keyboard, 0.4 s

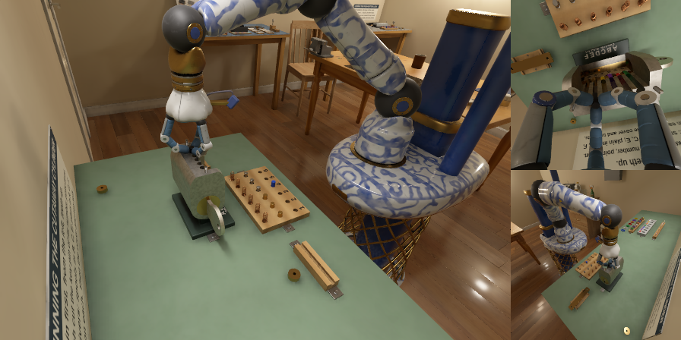R -116 349 552, 0 100 1, -27 1 -96, 11, tips 0 -13 132, 11 6 132, -12 7 133. Base. Camera 514, 4 58 82, 100 -7 0

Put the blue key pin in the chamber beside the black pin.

> z7 thumb 0 -3 0 index 2 2 0 middle -2 2 0
